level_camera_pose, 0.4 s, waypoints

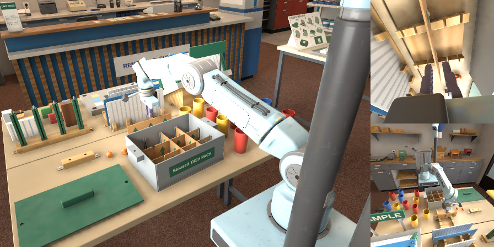R -178 549 1068, -2 100 3, 54 3 -84, 19. Base. Camera 661, -1 50 87, 100 3 0
R455637517498600503554503416019 B500500500

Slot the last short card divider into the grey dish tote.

R456647517498600503554503416019
